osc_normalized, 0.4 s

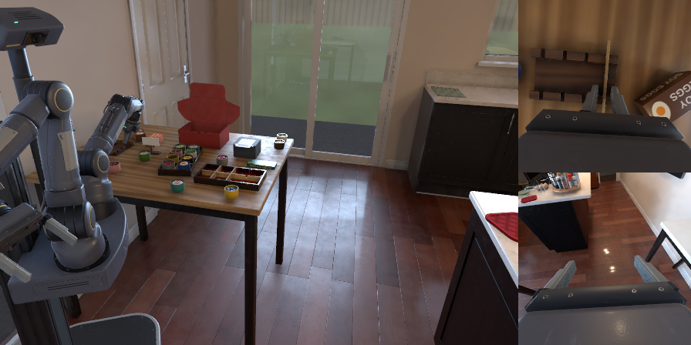R 93 -511 278, 74 -46 -50, -53 -85 0, 110. L 143 832 34, -34 19 -92, 50 87 0, 23. Base. Camera 337 -1206 758, 24 87 -43, 97 -26 2

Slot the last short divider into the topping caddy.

[0.000, 0.000, 0.000, 0.000, 0.000, 0.000, -1.00, 0.003, -0.001, -0.010, 0.000, 0.000, 0.000, 0.99, 0.000, 0.000, 0.000]
